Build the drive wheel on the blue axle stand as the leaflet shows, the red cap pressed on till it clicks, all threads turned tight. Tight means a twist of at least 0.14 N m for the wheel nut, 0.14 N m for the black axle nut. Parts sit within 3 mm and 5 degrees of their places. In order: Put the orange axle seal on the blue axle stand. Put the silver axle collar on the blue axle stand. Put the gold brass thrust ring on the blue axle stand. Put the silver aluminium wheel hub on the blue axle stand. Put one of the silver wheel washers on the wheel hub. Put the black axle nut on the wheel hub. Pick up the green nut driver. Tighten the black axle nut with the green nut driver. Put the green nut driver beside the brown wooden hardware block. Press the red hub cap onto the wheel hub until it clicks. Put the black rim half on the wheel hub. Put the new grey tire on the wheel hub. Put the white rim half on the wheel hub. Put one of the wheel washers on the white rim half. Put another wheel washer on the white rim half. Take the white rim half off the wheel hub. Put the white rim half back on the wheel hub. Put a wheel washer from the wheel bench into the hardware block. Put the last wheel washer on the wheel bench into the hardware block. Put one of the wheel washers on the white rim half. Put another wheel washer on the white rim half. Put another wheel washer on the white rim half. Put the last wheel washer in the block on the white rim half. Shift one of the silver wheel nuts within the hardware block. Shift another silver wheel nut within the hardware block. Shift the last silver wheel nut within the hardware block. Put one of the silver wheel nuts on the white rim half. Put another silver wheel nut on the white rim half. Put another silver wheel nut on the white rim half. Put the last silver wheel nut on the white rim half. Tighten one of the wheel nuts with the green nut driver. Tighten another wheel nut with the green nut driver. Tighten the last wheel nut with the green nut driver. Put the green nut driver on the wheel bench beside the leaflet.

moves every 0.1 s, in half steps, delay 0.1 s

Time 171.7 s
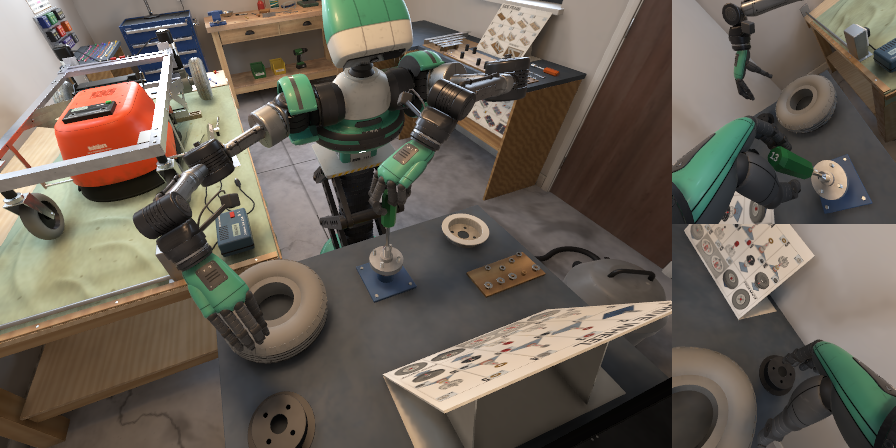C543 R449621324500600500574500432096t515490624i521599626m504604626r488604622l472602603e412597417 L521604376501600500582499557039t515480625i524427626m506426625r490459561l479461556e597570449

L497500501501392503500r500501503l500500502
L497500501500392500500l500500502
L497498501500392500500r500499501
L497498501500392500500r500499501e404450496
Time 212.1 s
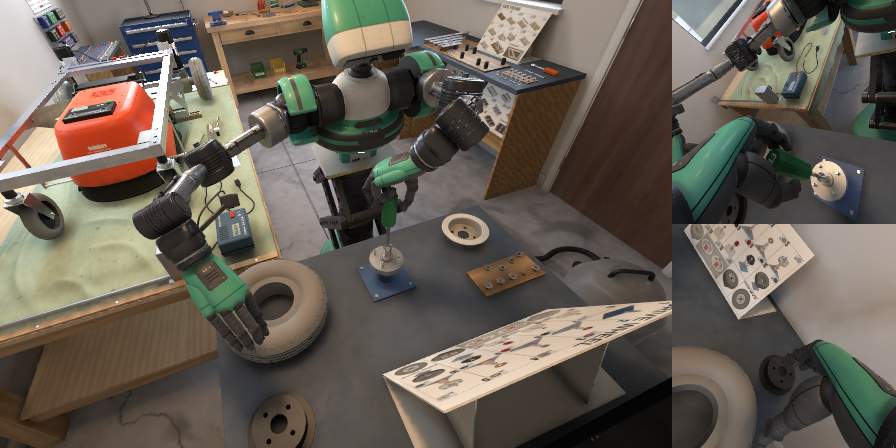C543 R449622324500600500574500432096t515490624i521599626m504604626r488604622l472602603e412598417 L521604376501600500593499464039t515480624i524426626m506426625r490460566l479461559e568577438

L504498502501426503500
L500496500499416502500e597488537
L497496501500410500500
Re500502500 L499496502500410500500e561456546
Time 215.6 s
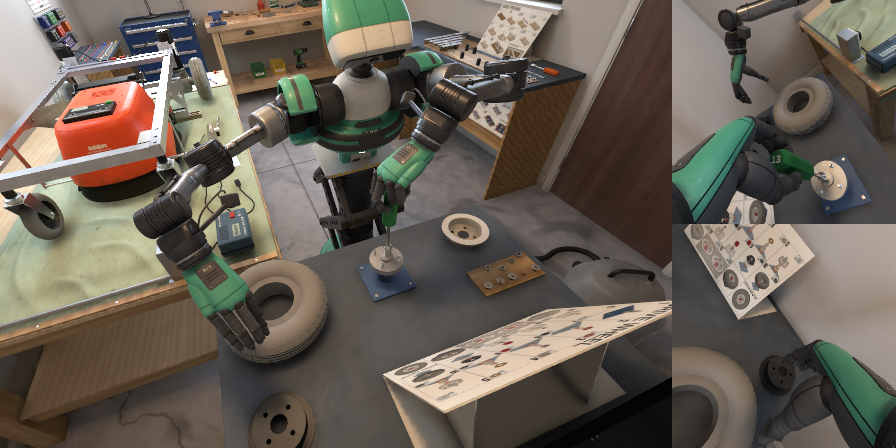C543 R449622324500600500574500432096t515490624i521599626m504604626r488604622l472602603e412598417 L521604376501600501593499536022t521473624i523434625m505437625r490460559l479461553e596572447

L498500504499562502500
Lt491480494r499499499l500499499
L503500503498504499500t490480493l500499499
hold
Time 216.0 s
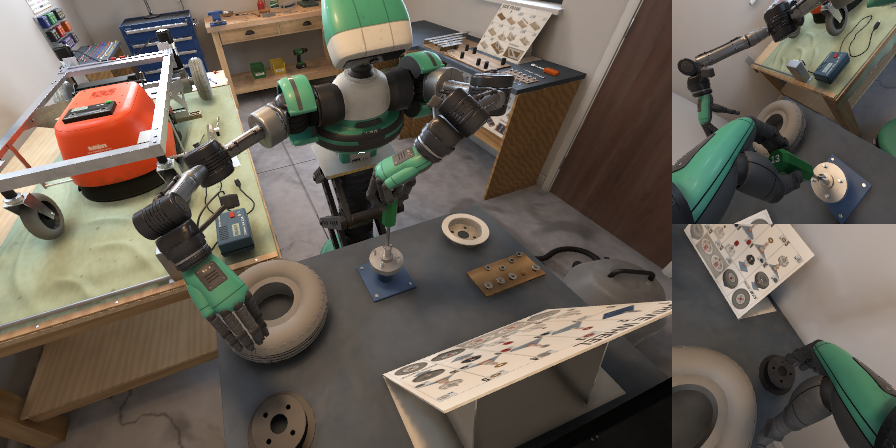C543 R449622324500600500574500432096t515490624i521599626m504604626r488604622l472602603e412598417 L520604377500600501600500500021t522472624i523434625m505437625r490459557l479459552e586577442

L502500501500502500500t489480493i499512497r500499499l500499499
hold
Lt488480493r500498499
hold
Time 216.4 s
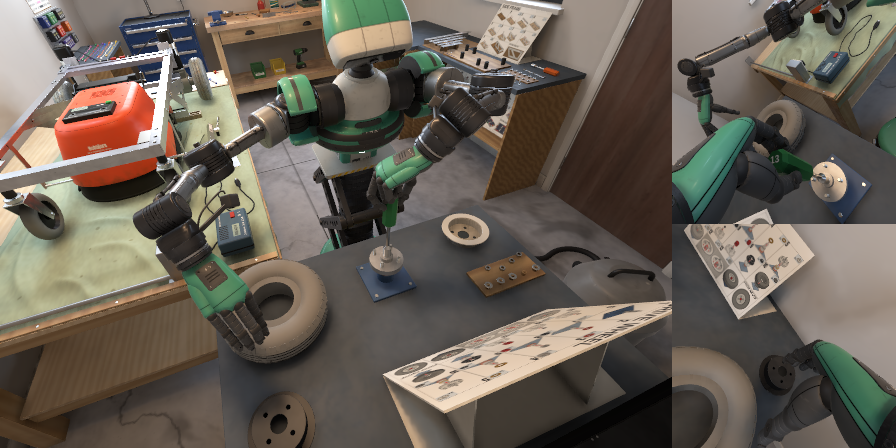C543 R449622324500600500574500432096t515490624i521599626m504604626r488604622l472602603e412598417 L521604377500600500600500500022t521472624i524434626m505437625r490458556l478458551e586577442

Lt487480493
hold
L500500500
Lt495487496i499508498m501507497
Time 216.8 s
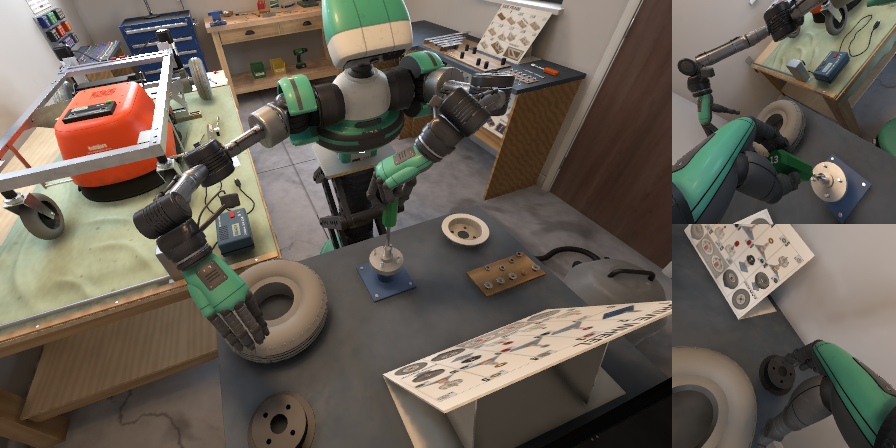C543 R449622324500600500574500432096t515490624i521599626m504604626r488604622l472602603e412598417 L521604377500600500600500500022t518472624i524435626m505436625r490457556l478458551e586577442

Lt498496499i500502499m500502499
Lt501500500i500499500m500499500
Lt500501500i500498500
Lt499502500i500498500m500498500
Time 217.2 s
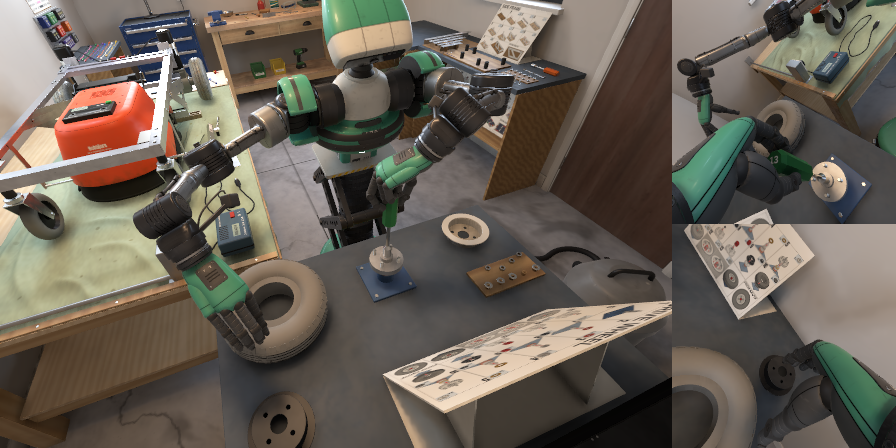C543 R449622324500600500574500432096t515490624i521599626m504604626r488604622l472602603e412598417 L521604377500600500600500499025t520473624i524433626m505434625r490457556l478458551e586577442

Lt499502500i500498500m500498500
Lt498506500i500494500m500493500r500501502l500501501
Lt497506500m501493500r500502504l500502504
Lt497504500r500504505l500501503
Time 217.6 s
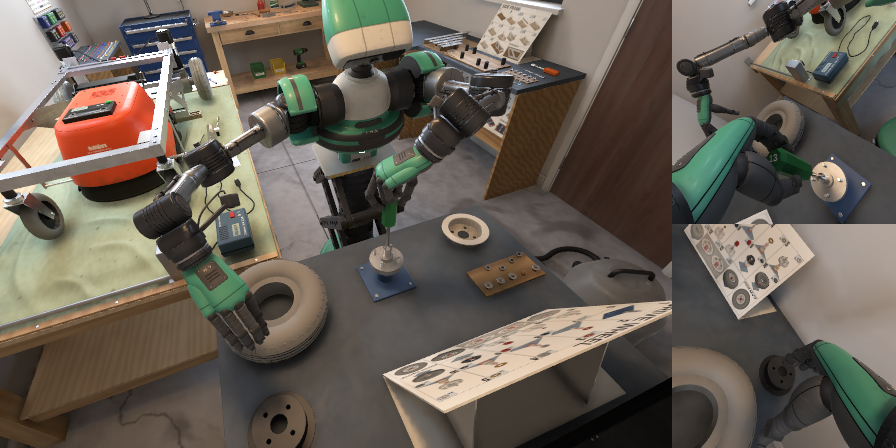C543 R449622324500600500574500432096t515490624i521599626m504604626r488604622l472602603e412598417 L521604377500600500600500499034t518478624i524429626m505429625r490457557l478459551e586577442

Lr500501506l501501505
Lr500500504
Lt499500500r500499503l500500503
Lr500500502l500500502
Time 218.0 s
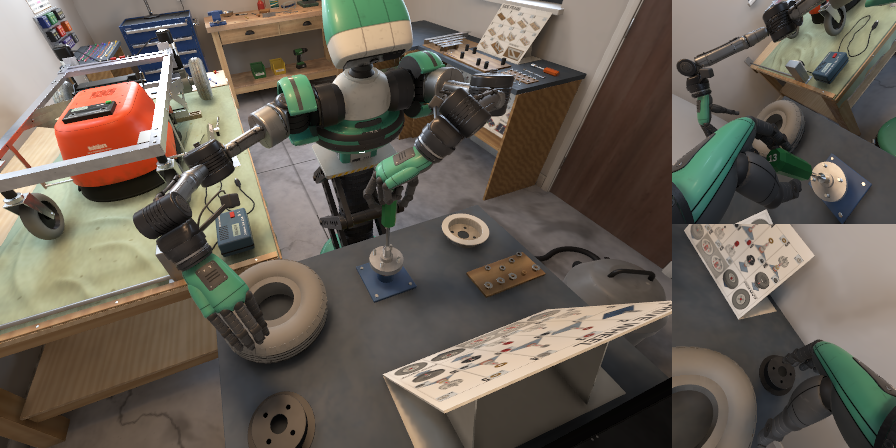C543 R449622324500600500574500432096t515490624i521599626m504604626r488604622l472602603e412598417 L521604377500600500600500499039t516480624i524426626m506426625r490459564l478460557e586577442

Lr500500502
Ll501500501
Ll501500501
Lr500501501
hold
L503500499
hold
L500500500
hold
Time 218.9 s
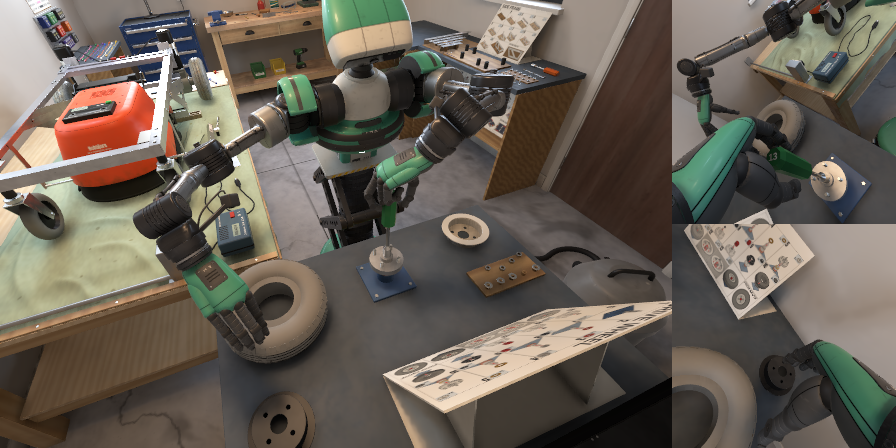C543 R449622324500600500574500432096t515490624i521599626m504604626r488604622l472602603e412598417 L521604376500600500600500499039t515480624i524426626m506426625r490460566l479460559e586577441

hold
L500498500500472500500e529490514
L500498500501428498500
L502498501500398500500e567450551
L500496504499388502500
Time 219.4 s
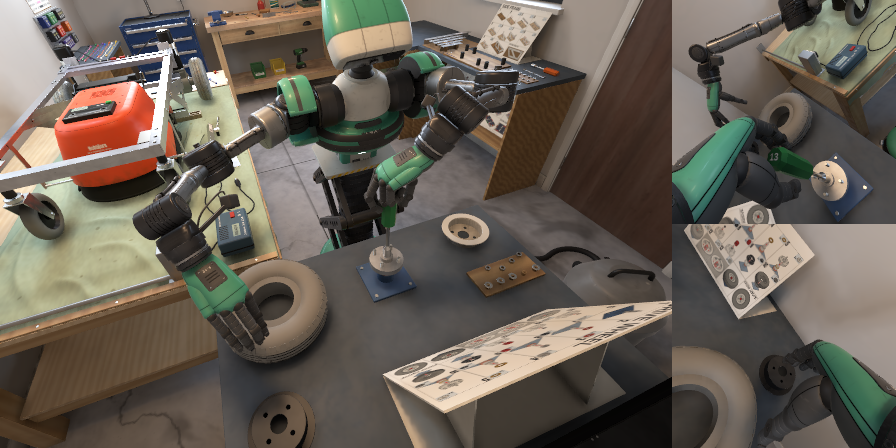C543 R449622324500600501574500432096t515490624i521599626m504604626r488604622l472602603e412598417 L521605376501600501598499522039t515480624i524426626m506426625r490460566l479460559e591575444

L498496506499390502500
L497502503500392500500e485414539
L496500498500392500500
L496500498500388500500
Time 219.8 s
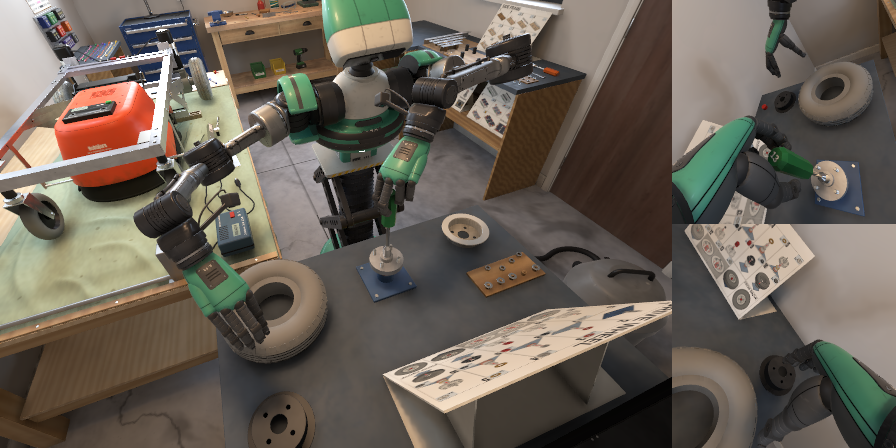C543 R449621325500600500574500432096t515490624i521599626m504604626r488604622l472602603e412597417 L521604377500600500554500584039t515480624i524426626m506426625r490460566l479460559e597560454

L497498501500386500500e407430508
L499500502500386500500
L499498502500386500500e398484480
L498500499502386501500e411530453
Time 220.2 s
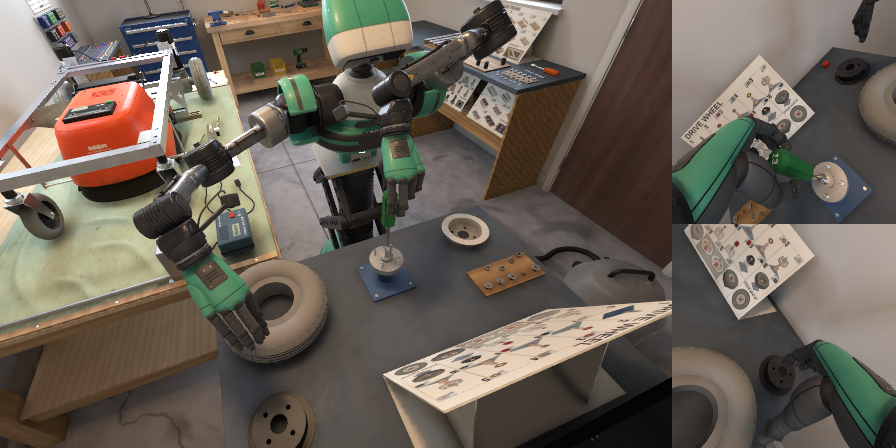C543 R449621324500600500574500432096t515490624i521599626m504604626r488604622l472602603e412598417 L521604376500600500477500597039t515480624i524426626m506426625r490460566l479460559e580546456

L498500499502386501500e418564437
L500502500502386501500e418588432
L500504504503410499500e430578450
L499504506504452500500
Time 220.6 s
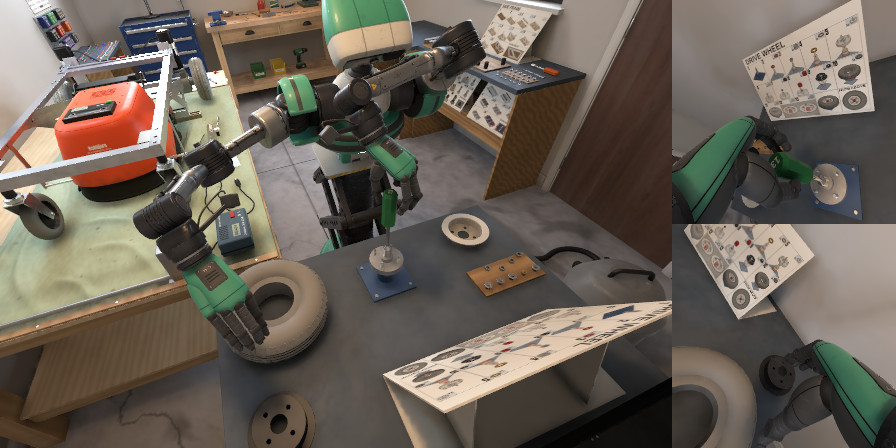C543 R449622324500600500574500432096t515490624i521599626m504604626r488604622l472602603e412598417 L521604376499600498414500551039t515480624i524426626m506426625r490460566l479460559e563556447

hold
hold
hold
hold
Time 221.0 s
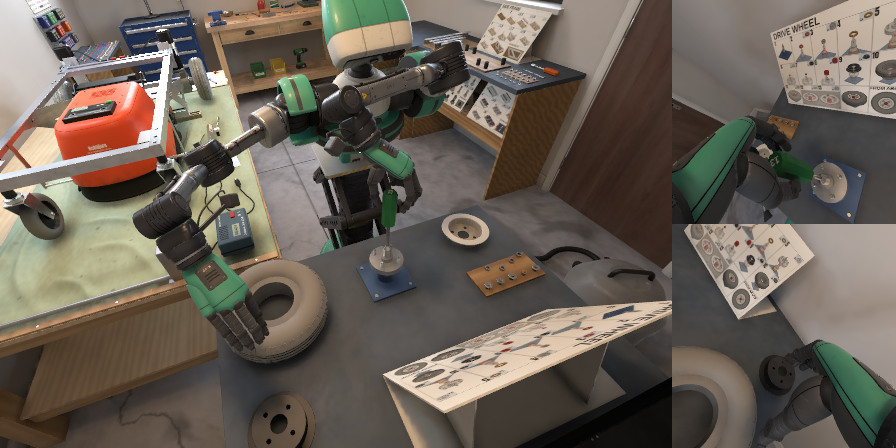C543 R449621325500600500574500432096t515490624i521599626m504604626r488604622l472602603e412598417 L521604377500600500405500532039t515480624i524426626m506426625r490460566l479460559e558561444

hold
L498500499
hold
hold
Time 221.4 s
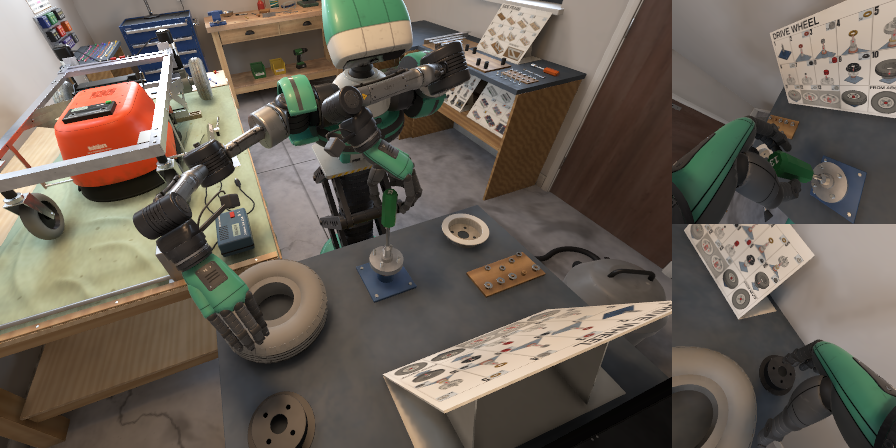C543 R449622324500600500574500432096t515490624i521599626m504604626r488604622l472602603e412598417 L521604376500600500405500532039t515480624i524426626m506426625r490460566l479460559e557562444

hold
Lt500495500i500506500m500505500
hold
Lt500495500i500506500m500505500
Lt500496500i500506500m500505500
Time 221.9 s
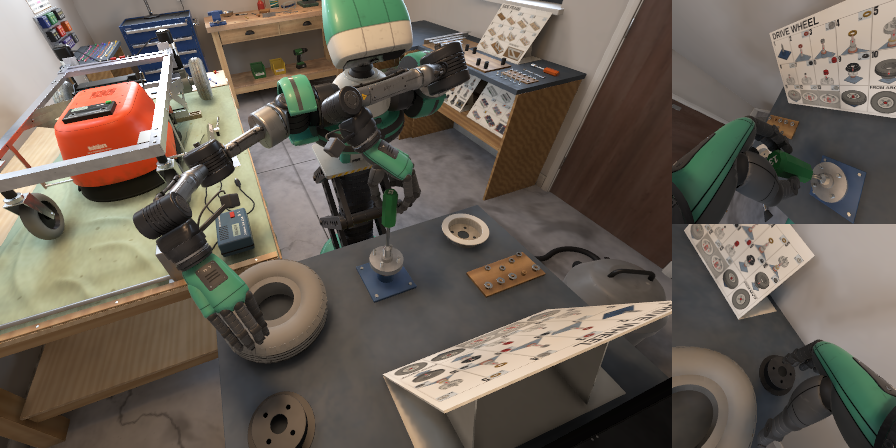C543 R449622324500600500574500432096t515490624i521599626m504604626r488604622l472602603e412598417 L521604376500600500405500532030t515476624i524432626m506430625r490460566l479460559e557562444

Lt500496500i500506500m500505500
Lt500501500i500501500m500505500
Lm500506500
Lt500494499i499505499m500502499
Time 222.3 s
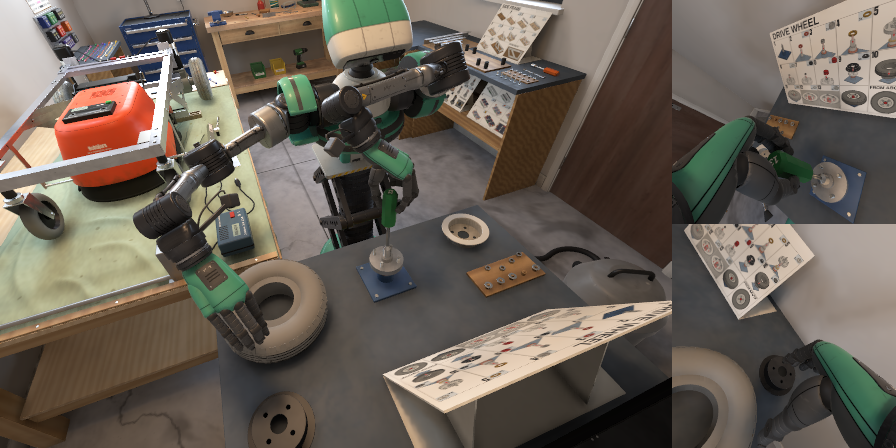C543 R449622324500600500574500432096t515490624i521599626m504604626r488604622l472602603e412598417 L521604376500600500405500532027t515477625i524434626m506435626r490460566l479460559e557562444

Lt501486497i499508498m500503498r500499498l500500499
Lr500500497l500500497
Lt501486497i499507498m500504498r500500497
L499496502t501485497i499508498m500505498r500500497l501500498
L499490502r500500497l501499498
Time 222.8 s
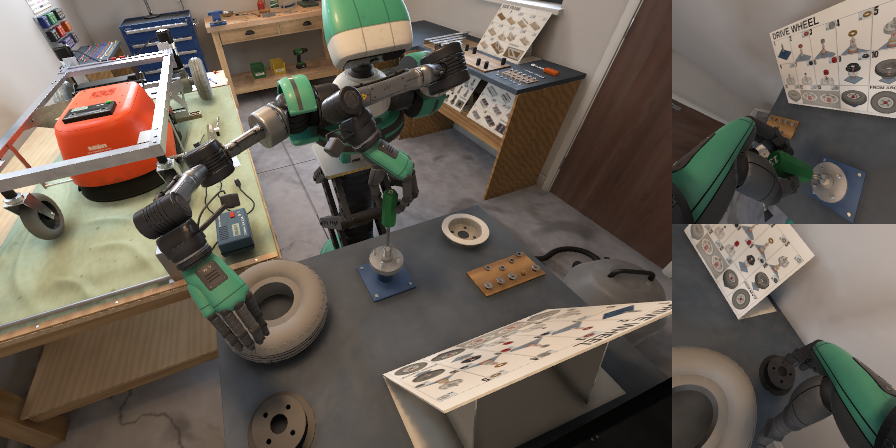C543 R449622324500600500574500432096t515490624i521599626m504604626r488604622l472602603e412598417 L521604376500600500405500532024t515475625i524436626m506436625r490460564l479460557e557562444

L500482500t501485496r500500497l501499498
L500476500t501484496i498510497m500506498r500500497l500500498
L501474503t501482495i498511497r500500497l500500498
L501474503t502482495m500507497l500500498
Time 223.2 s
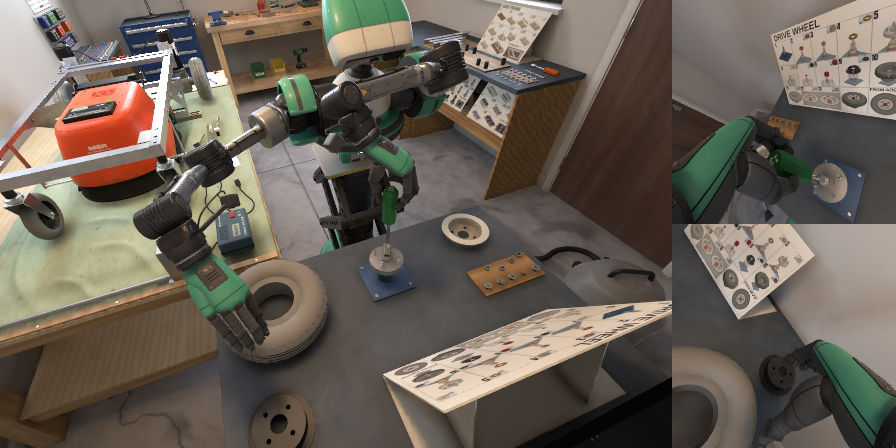C543 R449622324500600500574500432096t515490624i521599626m504604626r488604622l472602603e412598417 L521602376500600500405500532023t515474625i524435626m506436625r490460560l479460554e557561444

L500474500r500499498l500499498
L500480500
Lr500499499l500499499
Li498512496r499499499
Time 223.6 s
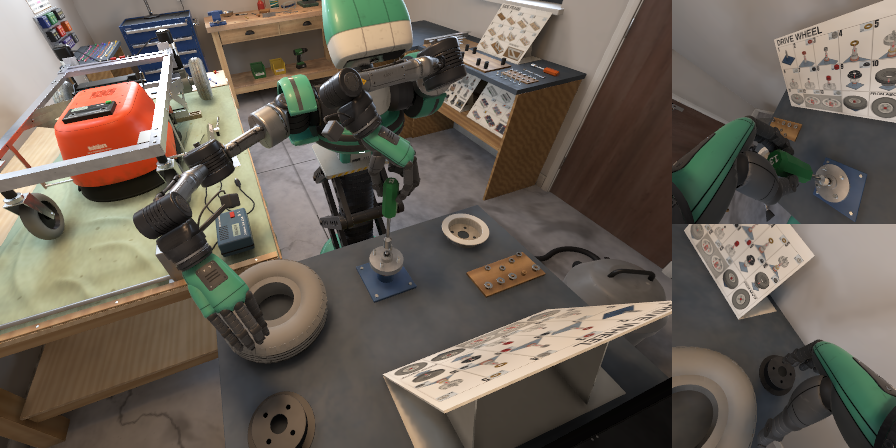C543 R449622324500600500574500432096t515490624i521599626m504604626r488604622l472602603e412598417 L521597376500600500405500532023t515474625i524435626m506436625r490459558l479459552e555559445

hold
hold
Lt503482495r500498499
hold
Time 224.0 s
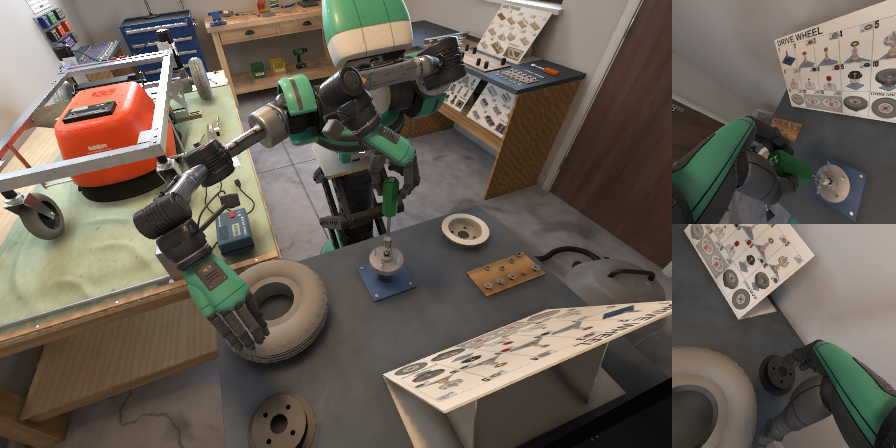C543 R449622324500600500574500432096t515490624i521599626m504604626r488604622l472602603e412598417 L521597376500600500405500532023t515474625i525436626m506436625r490459557l478458551e555559445

L501498503
hold
hold
hold
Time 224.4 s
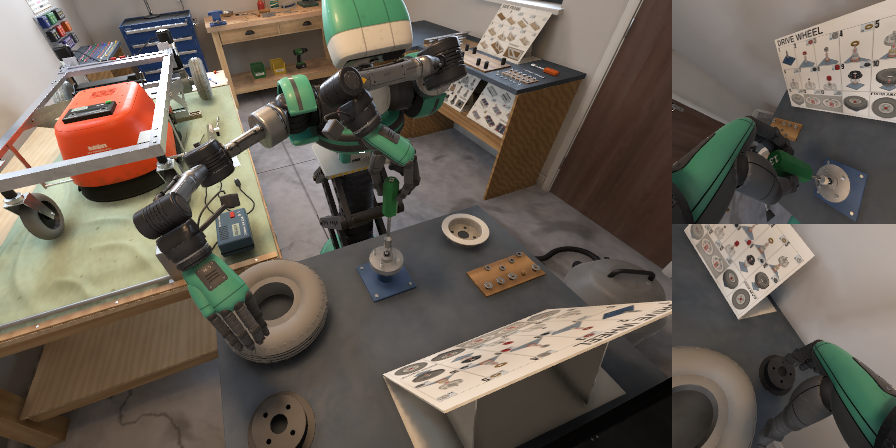C543 R449622324500600500574500432096t515490624i521599626m504604626r488604622l472602603e412598417 L521597377500600500405500532023t515474625i525436626m506436625r490457556l478458551e556559445

L520494498500506500500
L546490494500514500500
L576494489500522500500
L594502488498526499500
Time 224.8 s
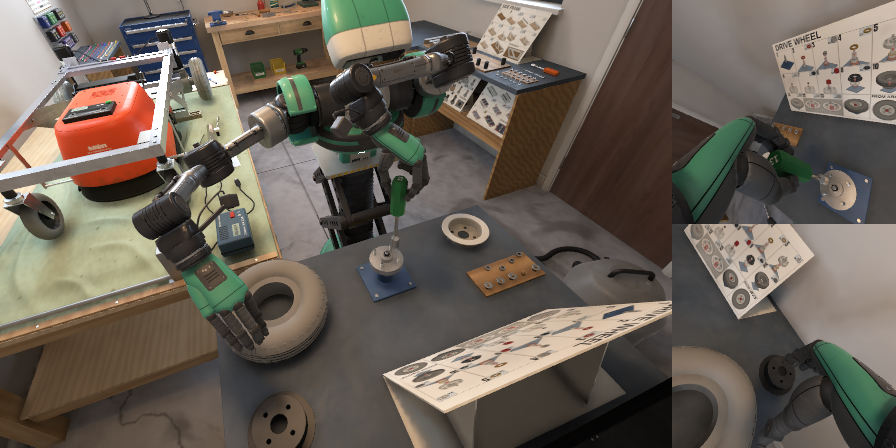C543 R449622324500600500574500432096t515490624i521599626m504604626r488604622l472602603e412598417 L527596375500600500407500538023t515474625i525436626m506436625r490457556l478458551e561558445

L606514487498530499500
L607524485500530500500e606504528
L607528485500532500500e599506534
L606528487500532500500t504481495m500506498
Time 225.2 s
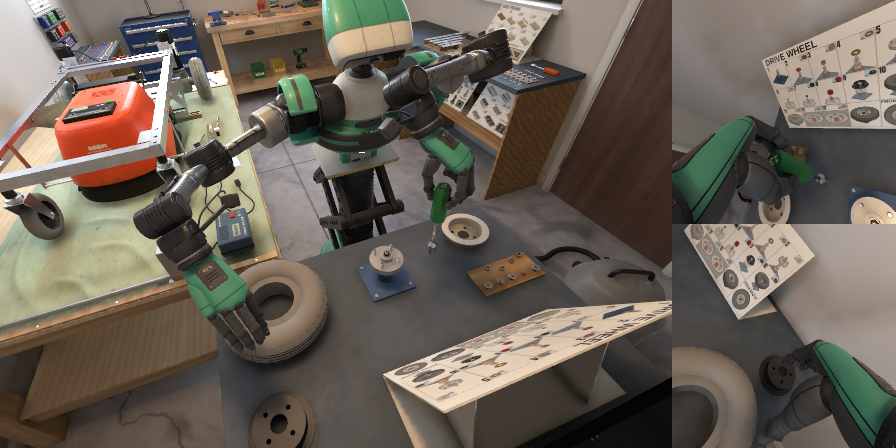C543 R449622324500600500574500432096t515490624i521599626m504604626r488604622l472602603e412598417 L548600371500600500418500557023t515474625i525436626m506436625r490457556l478458551e582558448

L606528487500530500500
L606530487498530499500
L607528485498530499500
L606528487500530500500e567530542
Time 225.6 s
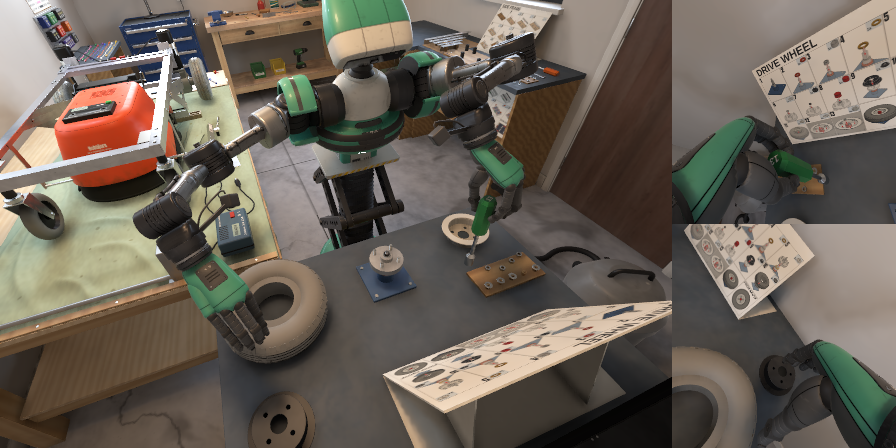C543 R449622324500600500574500432096t515490624i521599626m504604626r488604622l472602603e412598417 L570607368500600500432500574023t516474625i525435626m506436625r490457556l478458551e601562455

L606528487500532500500e558526542
L606530487498532499500
L606534487498530499500
L603538488498530499500
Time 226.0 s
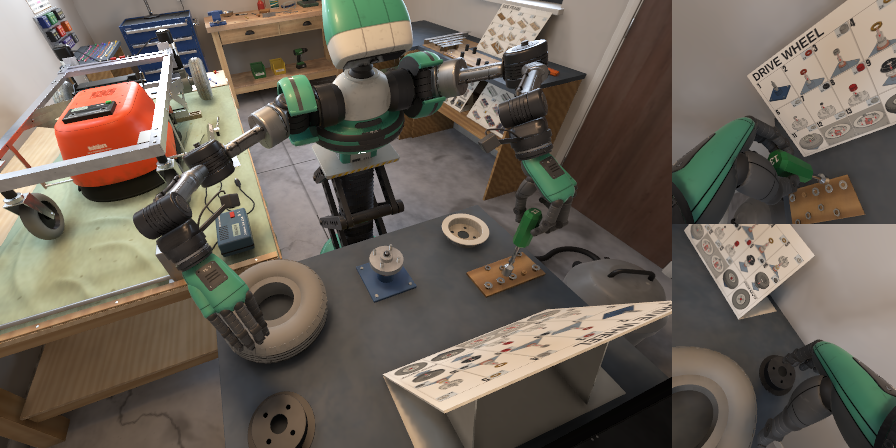C543 R449622324500600500574500432096t515490624i521599626m504604626r488604622l472602603e412598417 L592613364500600500451500587023t516474625i525435626m506436625r490457556l478458551e614569462

L597542487498530499500
L588542488498528499500
L569536491498522499500e514526508
L548526495500516500500e507514505
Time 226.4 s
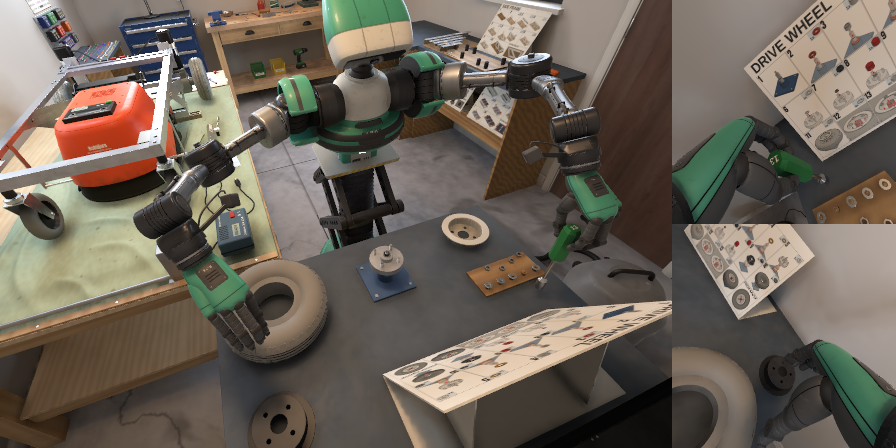C543 R449622324500600500574500432096t515490624i521599626m504604626r488604622l472602603e412598417 L611622360500600500470500595023t516474625i525435626m506436625r490457556l478458551e621578467

L522512499
hold
L499498502498500499500
hold
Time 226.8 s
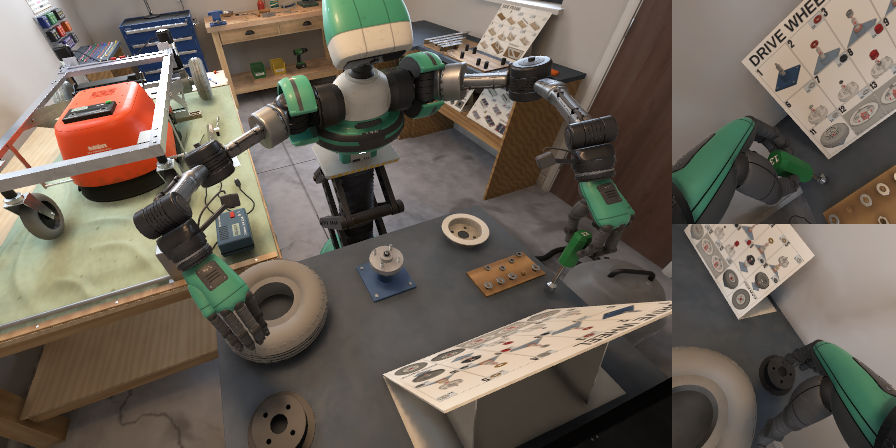C543 R449622324500600500574500432096t515490624i521599626m504604626r488604622l472602603e412598417 L616625360500600500475500597023t516474625i525435626m506436625r490457556l478458551e622580467

L500498500
Lt502483495m500505498
L498506499t501486496i498510497m500503499
L497512501t501489497i498508497m500502499
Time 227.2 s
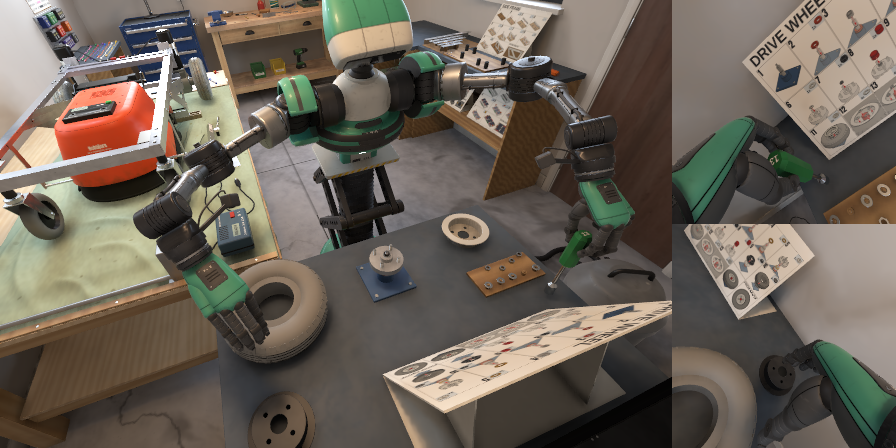C543 R449622324500600500574500432096t515490624i521599626m504604626r488604622l472602603e412598417 L616625359500600500475500597023t516474625i525436626m506436625r490457556l478458551e622580467

L499514502t501490498i498508498m500501500
L498508499t502491498i498507498
L490504498t502492499m500501500r500500501
L476500494i499507498r500501501l500500501
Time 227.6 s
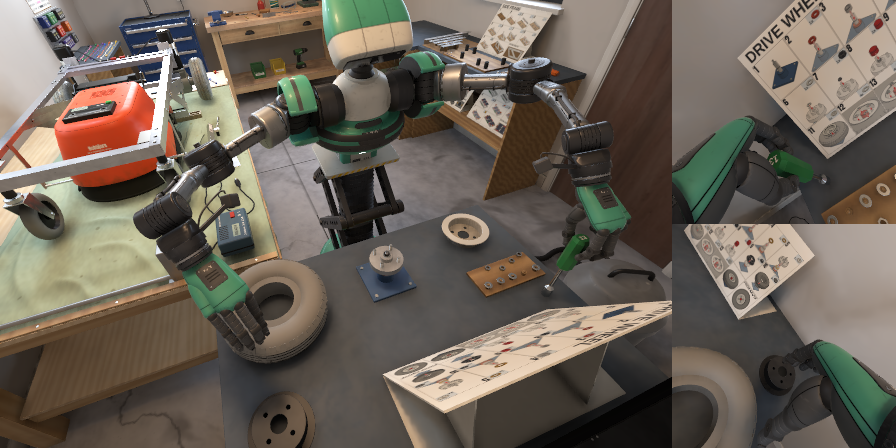C543 R449622324500600500574500432096t515490624i521599626m504604626r488604622l472602603e412598417 L615628359500600500475500597025t516475625i524435626m506435626r490457556l478458551e622581467

L463500490t501493499r500501502l500501502
L452500486i499506499
L444506483r500500502
L438512482l501500501
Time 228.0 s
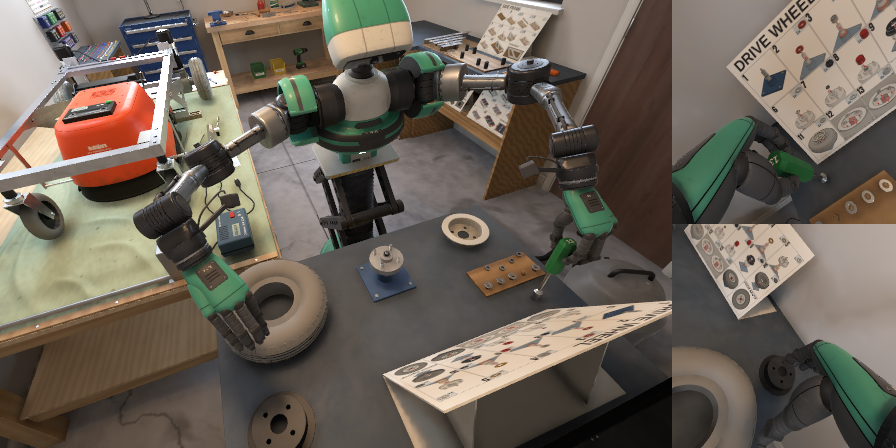C543 R449622324500600500574500432096t515490624i521599626m504604626r488604622l472602603e412598417 L607628357500600500475500597025t516475625i524435626m506435626r490458558l478459553e620581465

L436522481t501494498e477496473
L434536482r500501501
L436548481t501494499
L440558483t500494499
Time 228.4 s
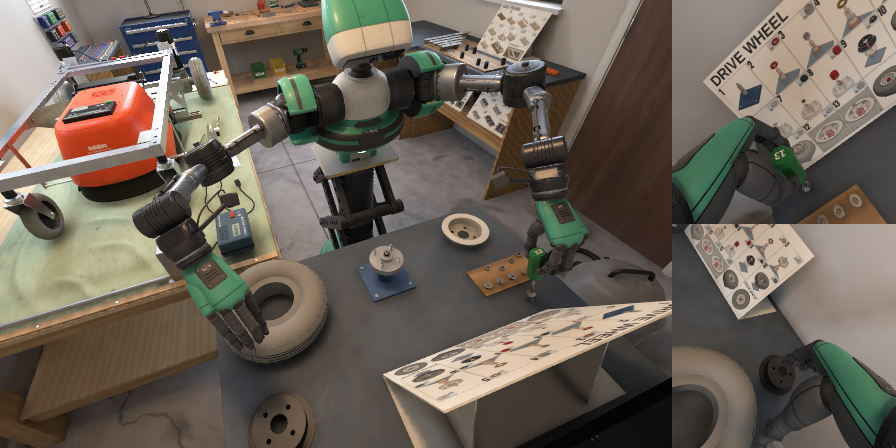C543 R449621325500600500574500432096t515490624i521599626m504604626r488604622l472602603e412598417 L593632354500600499475501597025t516475624i524435626m506435625r490458560l479459554e615580459

L448560484502500501500i499505498l500501501
L452560486
L457564488
L463566490e477522477
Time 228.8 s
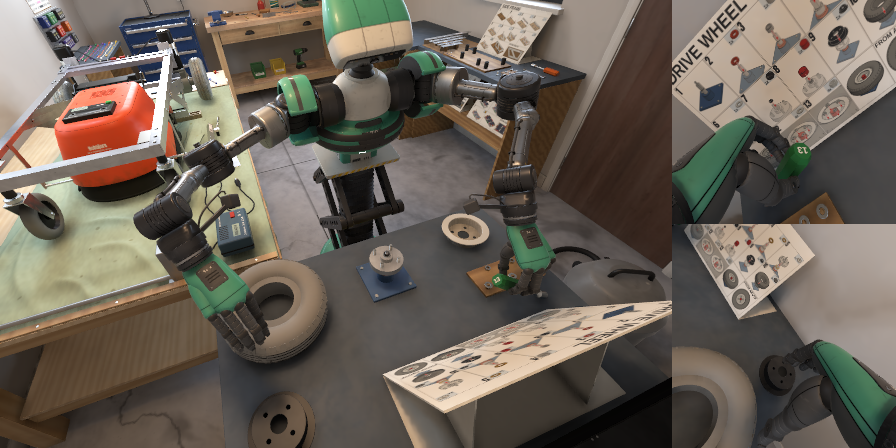C543 R449622324500600500574500432096t515490624i521599626m504604626r488604622l472602603e412598417 L583645351500600500475500597025t516476625i524435626m506435625r490459560l478460555e610585453

L473568493
L481562494
L488554497
L492540499
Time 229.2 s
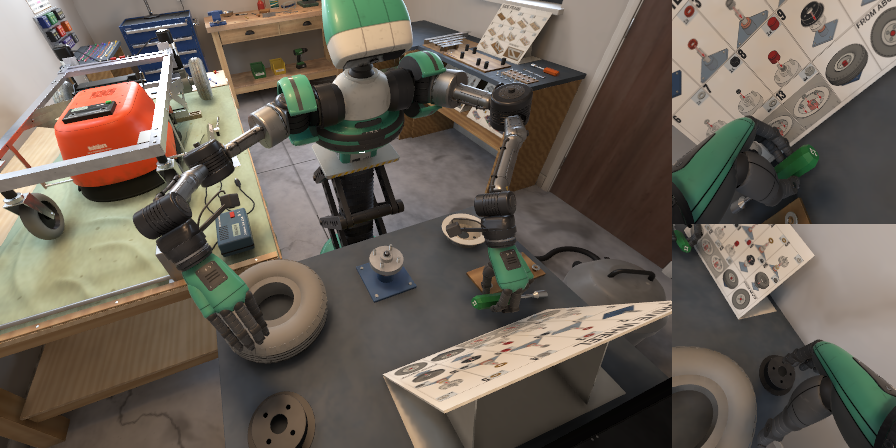C543 R449622324500600500574500432096t515490624i521599626m504604626r488604622l472602603e412598417 L577659349500600500475500597026t516476625i524435626m506435626r490459560l478460555e605590449

L498528499t499496499m500501499
L499520502m500501499
L499524502t500498500
L500528500
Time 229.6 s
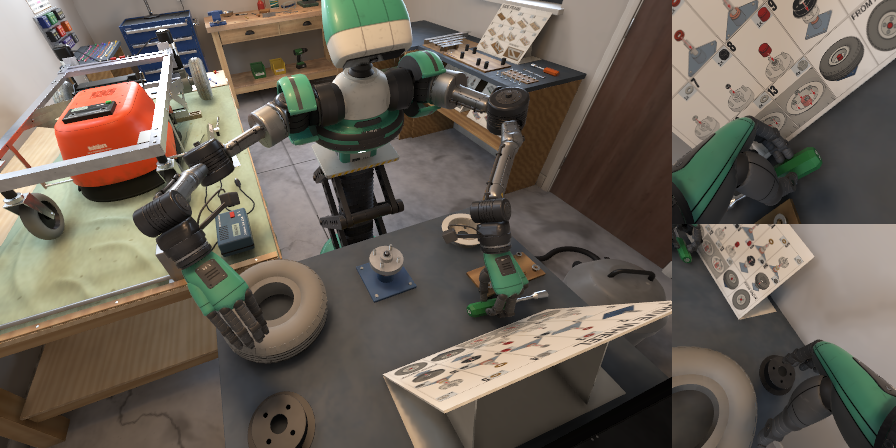C543 R449621325500600500574500432096t515490624i521599626m504604626r488604622l472602603e412598417 L576662349500600499475501597018t515471623i523439624m506436625r490459560l478460555e604593449

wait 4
Lt500499500
Lt500501500i500499500m500499500
Lt500502500i500498500m500498500
Lt500502500i500497500m500497500
Lt500503501i500496501m500497501
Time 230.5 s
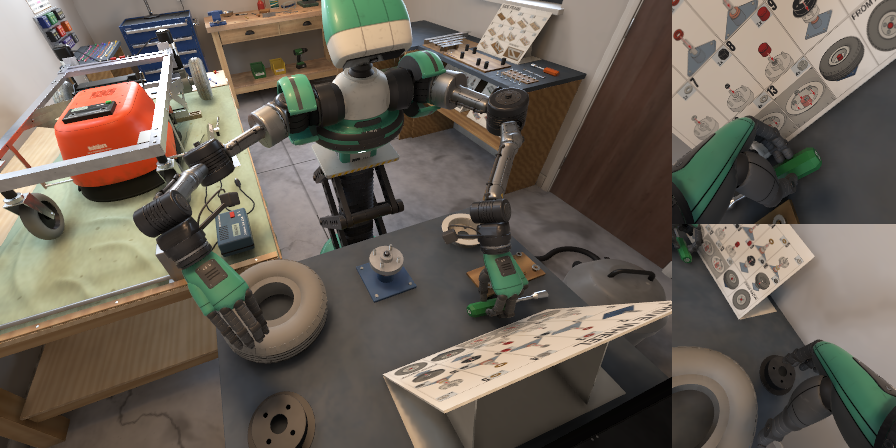C543 R449621325500600500574500432096t515490624i521599626m504604626r488604622l472602603e412598417 L576662349500600499475501597020t515472623i523439624m506436624r490459560l478460555e604594448

Lt501507501i500491501m500493500r500500501l500500501
Lt501512502i501486501m500490500r500500502l500500502
Lt502508501i501489501m500492500r500501503l500500503
Li501495501r500501503
